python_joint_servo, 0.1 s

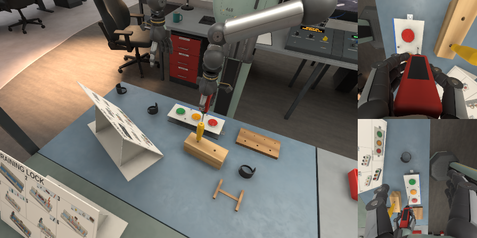R joints 128 53 -123 123 -77 18 -24, 444 -276 317, 0 1 -100, -100 -1 0, 126, tips 0 -73 145, 23 71 147, 0 71 147, -23 71 147. L joints 100 7 -113 86 -68 12 -11, 531 -1 191, -1 -2 -100, 100 -1 -1, 35, tips 0 27 144, 23 -24 147, 0 -26 147, -23 -22 146. Torso joints 834. Base. Camera 1148 154 759, -62 -28 -73, -44 90 2
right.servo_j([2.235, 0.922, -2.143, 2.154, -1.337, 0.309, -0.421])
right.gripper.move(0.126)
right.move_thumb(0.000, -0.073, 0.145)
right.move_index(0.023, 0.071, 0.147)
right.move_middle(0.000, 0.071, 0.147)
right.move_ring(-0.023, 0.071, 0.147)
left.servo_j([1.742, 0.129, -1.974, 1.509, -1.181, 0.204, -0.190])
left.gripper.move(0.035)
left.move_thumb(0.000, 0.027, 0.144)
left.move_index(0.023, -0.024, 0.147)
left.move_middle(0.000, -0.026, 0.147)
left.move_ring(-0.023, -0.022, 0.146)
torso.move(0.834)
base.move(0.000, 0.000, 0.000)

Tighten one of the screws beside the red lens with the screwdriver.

right.servo_j([2.233, 0.920, -2.144, 2.149, -1.336, 0.309, -0.423])
left.servo_j([1.729, 0.125, -1.981, 1.499, -1.173, 0.197, -0.196])
left.gripper.move(0.021)
left.move_thumb(0.000, -0.010, 0.126)
left.move_index(0.023, -0.001, 0.139)
left.move_middle(0.000, -0.003, 0.139)
left.move_ring(-0.023, -0.002, 0.139)
